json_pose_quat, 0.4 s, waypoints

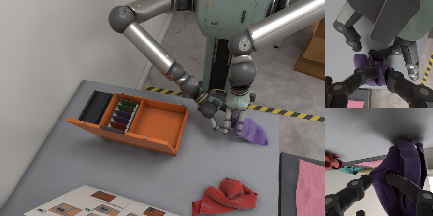R 569 92 94, 33 79 -52, -92 39 1, 20, tips 0 -19 145, 23 101 131, 0 18 146, -23 102 129. L 546 101 157, 0 9 -100, -100 4 1, 0, tips 0 10 143, 23 -87 141, 0 -6 144, -23 -77 145. Base. Camera 1040 26 896, -51 -23 -83, -29 95 -9
{"right": {"position": [0.569, 0.092, 0.094], "rotation": [0.405, -0.483, 0.727, 0.273], "gripper": 0.020, "thumb": [0.000, -0.019, 0.145], "index": [0.023, 0.101, 0.131], "middle": [0.000, 0.018, 0.146], "ring": [-0.023, 0.102, 0.129]}, "left": {"position": [0.546, 0.101, 0.157], "rotation": [0.031, -0.693, 0.719, 0.035], "gripper": 0.000, "thumb": [0.000, 0.010, 0.143], "index": [0.023, -0.087, 0.141], "middle": [0.000, -0.006, 0.144], "ring": [-0.023, -0.077, 0.145]}, "base": [0.000, 0.000, 0.000]}

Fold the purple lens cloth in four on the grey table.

{"right": {"position": [0.570, 0.096, 0.094], "thumb": [0.000, -0.020, 0.145], "index": [0.023, 0.103, 0.129], "middle": [0.000, 0.017, 0.147]}, "left": {"thumb": [0.000, -0.008, 0.134], "index": [0.023, -0.089, 0.140], "middle": [0.000, 0.018, 0.130]}}
